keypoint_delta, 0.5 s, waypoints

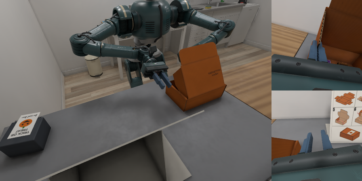R 107 334 445, 39 28 -88, -87 -20 -45, 25. L 376 376 608, 45 -1 -89, -89 -3 -45, 2. Base. Camera 489, -3 63 78, 100 5 0

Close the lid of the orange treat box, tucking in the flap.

R531402449466621576488579529 L500500499504500503496500499 B500500500
